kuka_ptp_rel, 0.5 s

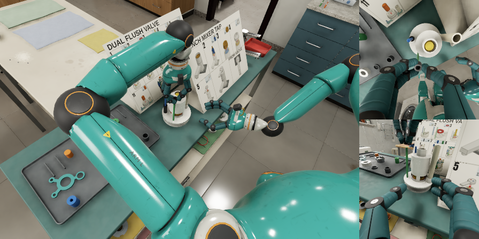R joints 119 54 -116 133 155 53 25, 477 50 88, 61 75 -24, 79 -60 15, 50, tips 0 -34 146, 12 33 147, -12 33 146. L joints 126 66 -83 96 -70 92 -33, 515 165 165, 1 -1 -100, -1 -100 1, 4, tips 0 12 146, 12 -10 147, -12 -8 146. Torso joints 408. Base. Camera 74 313 666, 56 -22 -80, -28 -96 6

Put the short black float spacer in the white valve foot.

R: PTP_REL {A1 -0.05, A2 0.03, A3 -0.02, A4 0.02, A5 -0.07, A6 0.01, A7 0.02}
R: GRIP(51.0)
L: PTP_REL {A1 -0.83, A2 0.10, A3 -1.94, A4 1.51, A5 -0.85, A6 -2.76, A7 0.47}
L: GRIP(0.0)
